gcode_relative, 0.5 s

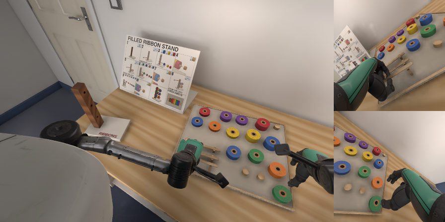R 442 -464 109, 1 -1 -100, 89 -45 1, 57, tips 15 11 124, 23 82 126, 6 83 125, -10 40 66, -21 39 60. L 471 -172 40, 15 -2 -99, -97 19 -15, 0, tips 18 -36 106, 19 -55 107, 6 -44 69, -9 -40 61, -21 -40 55. Base. Camera 178 -152 601, 67 17 -72, 20 -98 -4

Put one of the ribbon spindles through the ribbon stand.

T2 G91 G1 X44.6 Y70.4 Z65.9 A0.0 B-1.7 C0.9 S0.0
T2 M100 (middle) 0.1 -0.1 -5.4
T2 M100 (ring) -0.9 -0.8 -4.1
T2 M100 (little) -0.9 -1.1 -3.9
